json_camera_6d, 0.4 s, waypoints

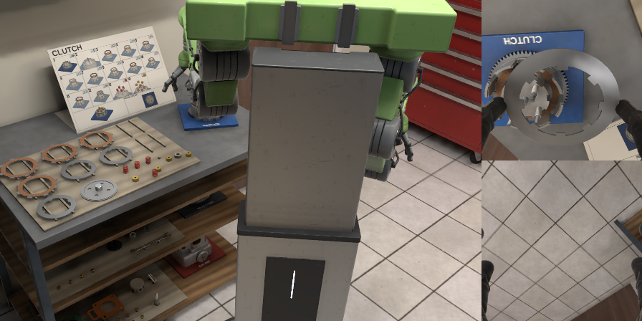R 455 -23 1671, -3 83 55, -100 -6 3, 126, tips 18 -74 147, 18 74 147, -18 74 147, -18 -74 147. L -168 -248 1859, -3 84 54, -99 6 -15, 126, tips 18 98 131, 18 -104 128, -18 -59 147, -18 59 147. Base. Camera 976, 3 -83 -55
{"right": {"position": [0.455, -0.023, 1.671], "rotation": [-0.059, 0.550, -0.833, -0.998, -0.058, 0.033], "gripper": 0.126, "thumb": [0.018, -0.074, 0.147], "index": [0.018, 0.074, 0.147], "middle": [-0.018, 0.074, 0.147], "ring": [-0.018, -0.074, 0.147]}, "left": {"position": [-0.168, -0.248, 1.859], "rotation": [0.153, 0.537, -0.830, -0.988, 0.056, -0.146], "gripper": 0.126, "thumb": [0.018, 0.098, 0.131], "index": [0.018, -0.104, 0.128], "middle": [-0.018, -0.059, 0.147], "ring": [-0.018, 0.059, 0.147]}, "base": [0.000, 0.000, 0.000]}

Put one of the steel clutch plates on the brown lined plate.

{"right": {"position": [0.455, -0.023, 1.672], "rotation": [-0.059, 0.549, -0.834, -0.998, -0.060, 0.032], "gripper": 0.126, "thumb": [0.018, -0.074, 0.147], "index": [0.018, 0.074, 0.147], "middle": [-0.018, 0.074, 0.147], "ring": [-0.018, -0.074, 0.147]}, "left": {"position": [-0.120, -0.259, 1.920], "rotation": [0.226, 0.545, -0.808, -0.973, 0.096, -0.208], "gripper": 0.126, "thumb": [0.018, 0.098, 0.131], "index": [0.018, -0.105, 0.126], "middle": [-0.018, -0.046, 0.148], "ring": [-0.018, 0.047, 0.147]}, "base": [0.000, 0.000, 0.000]}
